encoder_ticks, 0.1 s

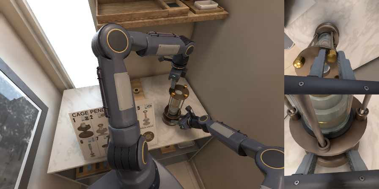R joints -18 91 24 64 4 22 -82, 454 288 767, -8 71 -70, 99 11 0, 50. L joints 46 23 42 91 -37 73 -58, 450 369 1026, 0 -1 -100, 89 45 -1, 22. Torso joints 531. Base. Head 54 50. Camera 17 64 1541, 38 52 -77, 81 -59 0
1842,3079,2324,2781,2088,2296,1118,50,2570,2310,2528,3086,1630,2877,1390,22,531,0,0,2048,2661,2617

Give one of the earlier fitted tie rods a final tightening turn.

1838,3085,2317,2776,2086,2296,1120,50,2569,2309,2528,3085,1629,2877,1390,10,531,0,0,2048,2659,2616
